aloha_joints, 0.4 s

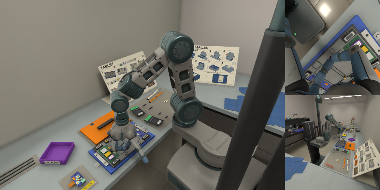R joints 0 -64 5 132 0 43 56, 352 250 860, 0 0 -100, 99 13 0, 160, tips 0 -126 136, 9 0 144, 0 125 137, -9 0 144. Torso joints 538. Base. Camera -138 514 1473, 68 -52 -52, -63 -78 -4
[0.003, -1.109, 0.092, 2.302, 0.001, 0.751, 0.976, 1.00, 0.000, -0.126, 0.136, 0.009, 0.000, 0.144, 0.000, 0.125, 0.137, -0.009, 0.000, 0.144, 0.538, 0.000, 0.000, 0.000]

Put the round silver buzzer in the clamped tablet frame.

[-0.010, -1.124, 0.114, 2.322, -0.003, 0.702, 0.968, 1.00, 0.000, -0.126, 0.135, 0.000, 0.000, 0.137, 0.000, 0.126, 0.136, 0.000, 0.000, 0.137, 0.538, 0.000, 0.000, 0.000]
